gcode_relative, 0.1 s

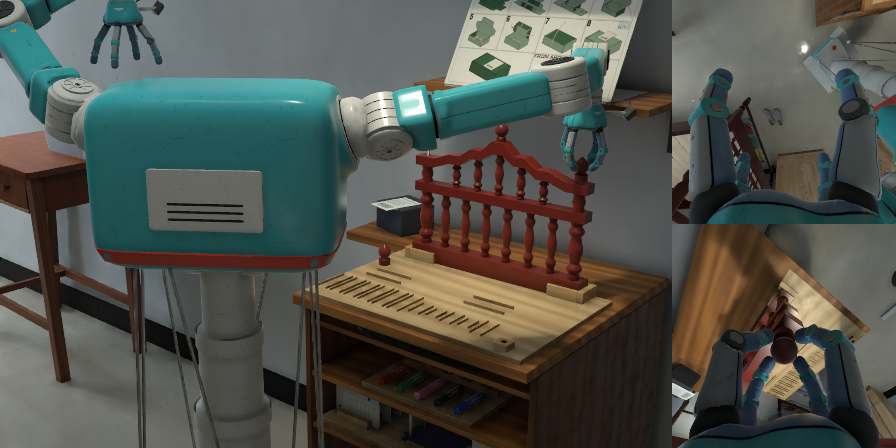R 364 -672 306, -1 0 -100, -71 70 1, 35, tips 0 -24 123, 24 0 123, 0 24 124, -24 0 123. L 439 312 505, 0 0 -100, 0 -100 0, 126, tips 0 73 123, 73 0 123, 0 -73 123, -73 0 123. Base. Camera -1501 -368 746, 95 11 -30, 11 -99 -1

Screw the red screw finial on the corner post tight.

T1 G91 G1 X-0.4 Y0.5 Z-0.1 A0.0 B0.0 C-0.2 S27.7
T1 M100 (thumb) 0.0 3.0 0.0
T1 M100 (index) -2.1 0.0 0.0
T1 M100 (middle) 0.0 -3.1 -0.5
T1 M100 (ring) 3.2 0.0 0.0
